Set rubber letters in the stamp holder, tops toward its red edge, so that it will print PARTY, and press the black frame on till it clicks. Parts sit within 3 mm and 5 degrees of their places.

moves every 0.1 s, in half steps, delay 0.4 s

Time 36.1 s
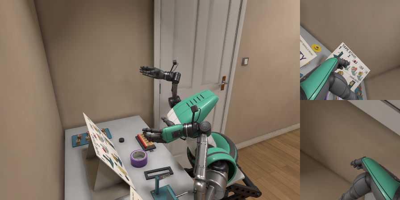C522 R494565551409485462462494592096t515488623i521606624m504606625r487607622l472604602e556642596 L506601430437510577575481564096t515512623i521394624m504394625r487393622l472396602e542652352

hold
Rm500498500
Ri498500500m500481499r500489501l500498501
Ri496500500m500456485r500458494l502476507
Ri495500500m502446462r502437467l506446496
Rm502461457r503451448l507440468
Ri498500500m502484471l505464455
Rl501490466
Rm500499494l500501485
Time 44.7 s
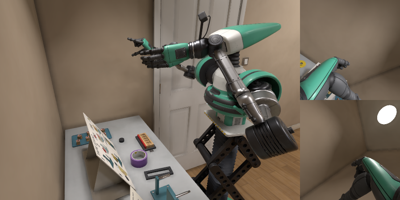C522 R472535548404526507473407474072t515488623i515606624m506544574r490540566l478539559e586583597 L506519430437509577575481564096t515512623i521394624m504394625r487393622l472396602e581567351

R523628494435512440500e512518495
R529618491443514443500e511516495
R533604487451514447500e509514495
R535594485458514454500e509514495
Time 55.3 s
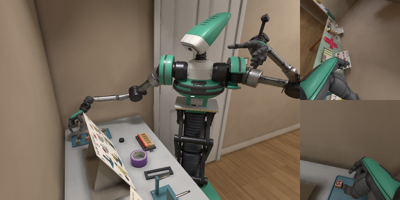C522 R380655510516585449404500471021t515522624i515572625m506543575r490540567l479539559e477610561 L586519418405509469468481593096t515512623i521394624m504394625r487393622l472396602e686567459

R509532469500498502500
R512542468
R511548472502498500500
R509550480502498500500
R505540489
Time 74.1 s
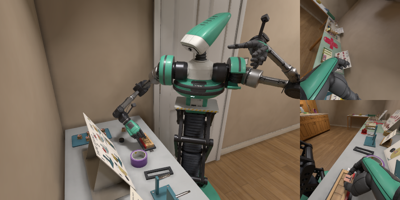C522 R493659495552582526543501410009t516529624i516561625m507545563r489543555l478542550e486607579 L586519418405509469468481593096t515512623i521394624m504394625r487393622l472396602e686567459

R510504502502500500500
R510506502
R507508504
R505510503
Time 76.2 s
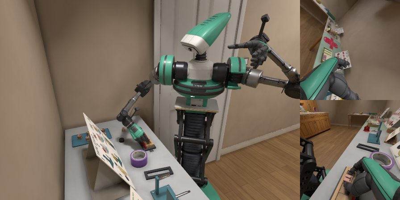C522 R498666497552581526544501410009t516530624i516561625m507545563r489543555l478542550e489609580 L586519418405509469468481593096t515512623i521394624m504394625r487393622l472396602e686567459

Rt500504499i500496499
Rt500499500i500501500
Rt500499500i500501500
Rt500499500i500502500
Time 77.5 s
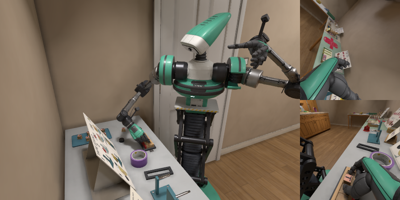C522 R498666497552581526544502410022t515522624i515572626m507544569r490541559l478540554e489609580 L586519418405509469468481593096t515512623i521394624m504394625r487393622l472396602e686567459

R500448502m500501501
R495420503
R486400505m500500501
R469386507502498500500
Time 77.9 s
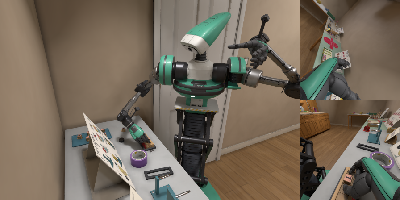C522 R498665497552581526544502410021t515521624i515573626m506543573r490540565l479539559e489608580 L586519418405509469468481593096t515512623i521394624m504394625r487393622l472396602e686567459

R452384511
R435390515
R421400520500502498500
R410410524500516498500
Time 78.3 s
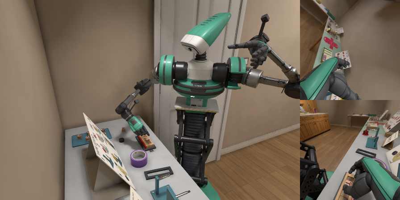C522 R496647497551582526544502410022t515522624i515573626m506543574r490541566l478539560e487604583 L586519418405509469468481593096t515512623i521394624m504394625r487393622l472396602e686567459

R403422526500532498500e491486504
R405436528500546498500e503492511
R407450529500554498500e511498513
R407458529500558498500e513500513
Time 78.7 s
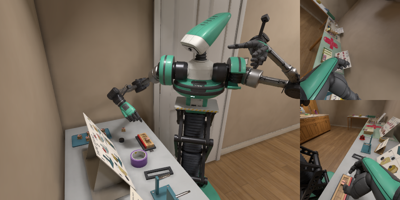C522 R481625501551582525542502409022t515522624i515572626m506543574r490541566l478539560e482600581 L586519418405509469468481593096t515512623i521394624m504394625r487393622l472396602e686567459

R407466529500558500500e512498511
R405472528500558500500e510498511
R405478528498558500500
R402486530498560500500
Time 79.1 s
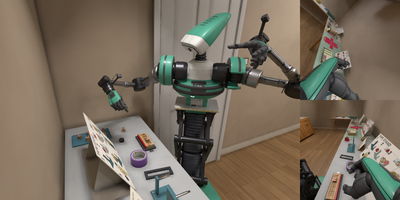C522 R461612505557582506509501400022t515522624i515572626m506543574r490541566l478539560e484599584 L586519418405509469468481593096t515512623i521394624m504394625r487393622l472396602e686567459

R402490530500560500500
R402496530500560500500
R405504528500560500500e506496508
R405514528500558502500e506498508
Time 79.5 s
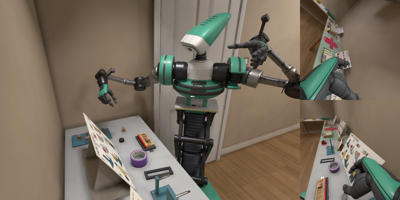C522 R442606510555581481467501406022t515522624i515573626m506543574r490541566l478539560e485599586 L586520418405509469468481593096t515512623i521394624m504394625r487393622l472396602e686567459

R407522529500558502500e507502504
R409532527500560502500e510508502
R414540524500562502500
R418552523500560502500
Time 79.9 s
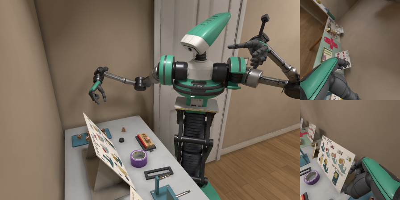C522 R421606515543581460431501428022t515522624i515573626m506543574r490541566l478539560e486599587 L586519418405509469468481593096t515512623i521394624m504394625r487393622l472396602e686567459

R425560521500558502500
R429578520500556500500
R434596519500550502500
R441612515500532502500
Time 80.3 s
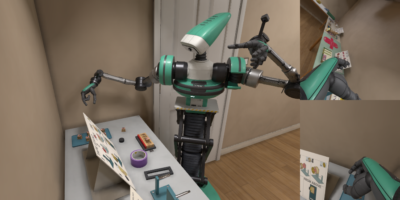C522 R402613520522581446407500463022t515522624i515572626m506543574r490541566l478539560e488601587 L586519418405509469468481593096t515512623i521394624m504394625r487393622l472396602e686567459

R452620511
R467618509e489518469
R480608505
R491586504
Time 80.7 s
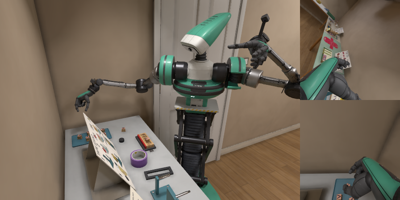C522 R386630524501581441400500498022t515522624i515572626m506543574r490541566l478539560e488605583 L586519418405509469468481593096t515512623i521394624m504394625r487393622l472396602e686567459

R497564503
R500536502
R500512500500502500500
hold
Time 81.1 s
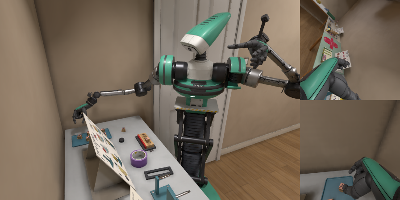C522 R380653525500581441400500500022t515522624i515572626m506543574r490541566l478539560e486609576 L586519418405509469468481593096t515512623i521394624m504394625r487393622l472396602e686567459

R502500500
hold
R500504490
R499510479
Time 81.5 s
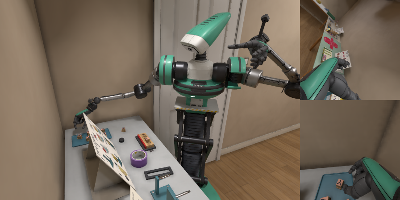C522 R380659526499581441400500501022t515522624i515572626m506543574r490541566l478539560e486610575 L586519418405509469468481593096t515512623i521394624m504394625r487393622l472396602e686567459

R501522469500502500500
R502532467
R503540472500502500500
R500540482
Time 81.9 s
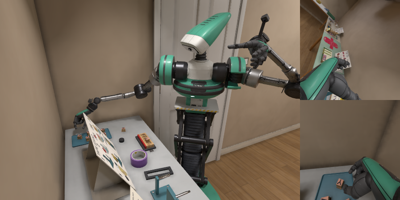C522 R380660524499581441400500501022t515522624i515572626m506543574r490541566l478539560e486611574 L586519418405509469468481593096t515512623i521394624m504394625r487393622l472396602e686567459

R500534490
R501522496
R500512500
hold
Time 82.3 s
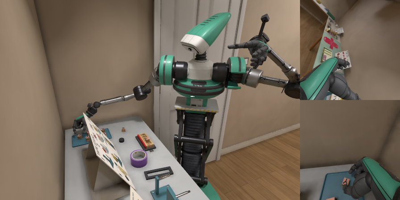C522 R380667518499581441400500502022t515522624i515572626m506543574r490541566l478539560e485613569 L586519418405509469468481593096t515512623i521394624m504394625r487393622l472396602e686567459

hold
hold
R500498500t500504500i500493499
hold
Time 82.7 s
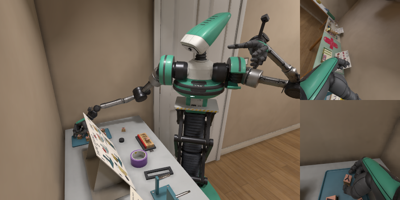C522 R380671517498581441400500502022t515522624i515572626m506543574r490541566l478539560e485614567 L586519418405509469468481593096t515512623i521394624m504394625r487393622l472396602e686567459

R500498500t500504500i500494500
Rt500503500i500496500
Rt499503500i500496500
Rt500503500i501495500
Rt500499500i500499500
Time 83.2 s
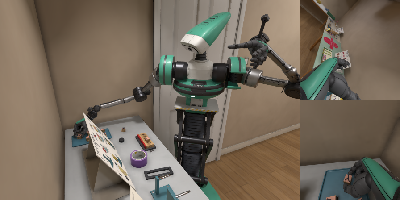C522 R380671517498581441400500502015t515525624i515566625m506543574r490541566l478539560e485614567 L586519418405509469468481593096t515512623i521394624m504394625r487393622l472396602e686567459

R500496500t501506499i501494498m500500499r500500499l501500499
R500474500t501513497i501488496m500500497r500500497l501500497
R504450499500498500500t501518495i502485495
R531444491498486500500m500500497r500500497l501500497
